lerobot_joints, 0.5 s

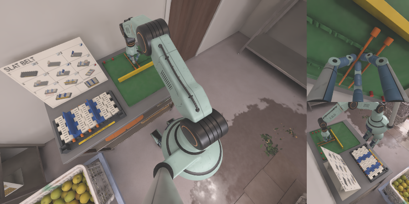R joints 4 57 54 1 60 -95, 643 -48 825, 0 0 -100, 0 100 0, 12, tips 0 -13 147, 12 8 146, -12 7 147. Torso joints 258. Base. Head -34 68. Camera 21 178 1481, 32 -21 -92, -55 -83 0
{"j1.pos": 4.1, "j2.pos": 57.5, "j3.pos": 54.0, "j4.pos": 0.6, "j5.pos": 59.9, "j6.pos": -94.5, "grip.pos": 8, "thumb_x.pos": 0.0, "thumb_y.pos": -12.8, "thumb_z.pos": 146.9, "index_x.pos": 12.5, "index_y.pos": 7.5, "index_z.pos": 146.4, "middle_x.pos": -12.1, "middle_y.pos": 7.2, "middle_z.pos": 146.9, "t1.pos": 257.6, "forward.pos": 0.0, "left.pos": 0.0, "turn_left.pos": 0.0, "pan.pos": -33.7, "tilt.pos": 67.7}

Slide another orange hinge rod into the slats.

{"j1.pos": 4.1, "j2.pos": 57.5, "j3.pos": 54.0, "j4.pos": 0.6, "j5.pos": 59.9, "j6.pos": -94.5, "grip.pos": 4, "thumb_x.pos": 0.0, "thumb_y.pos": -10.3, "thumb_z.pos": 145.5, "index_x.pos": 6.9, "index_y.pos": 3.9, "index_z.pos": 145.5, "middle_x.pos": -8.4, "middle_y.pos": 5.0, "middle_z.pos": 145.5, "t1.pos": 257.6, "forward.pos": 0.0, "left.pos": 0.1, "turn_left.pos": 0.0, "pan.pos": -33.6, "tilt.pos": 67.6}
